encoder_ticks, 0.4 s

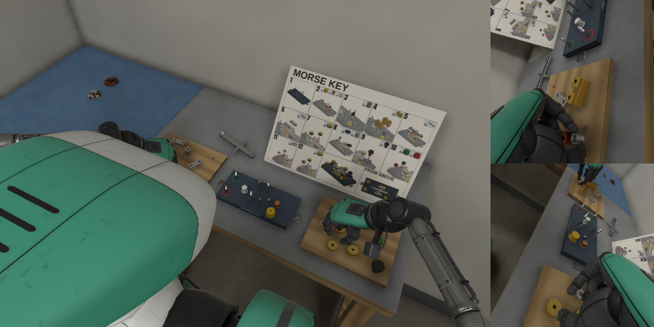R joints 72 75 -77 108 111 -59 -54, 431 -240 77, 0 0 -100, 23 97 0, 10, tips 16 29 124, 15 65 125, 6 43 74, -10 40 66, -21 39 59. L joints 102 84 -120 120 73 -31 -14, 444 283 32, 19 15 -97, -63 77 0, 8, tips 16 -30 124, 16 -62 126, 7 -43 74, -10 -40 66, -22 -39 59. Torso joints 287. Base. Camera -45 -220 849, 58 28 -77, 44 -90 1
2866,2902,1175,3277,3310,1382,1437,10,16,29,124,15,65,125,6,43,74,-10,40,66,-21,39,59,3212,3001,684,3412,2882,1693,1892,8,16,-30,124,16,-62,126,7,-43,74,-10,-40,66,-22,-39,59,287,0,0,2048

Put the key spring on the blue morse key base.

2866,2902,1175,3277,3310,1382,1436,11,15,29,124,15,65,125,6,43,74,-10,40,65,-21,39,59,3212,3001,684,3412,2882,1693,1892,0,15,-35,124,17,-53,126,6,-43,74,-10,-40,66,-22,-40,59,287,0,0,2048
